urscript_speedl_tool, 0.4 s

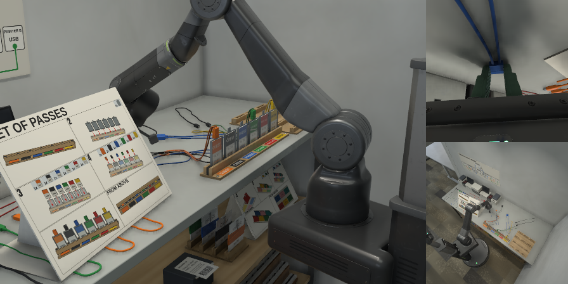R -313 495 1300, -52 82 -24, 41 0 -91, 20. Base. Camera 1413, 0 31 95, 100 0 0

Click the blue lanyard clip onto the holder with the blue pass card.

speedl(in_tool([-0.083, 0.001, -0.101, 0.08, -0.15, -0.49]), a=5)
rq_move(255)
set_base([0.000, 0.000, 0.000])
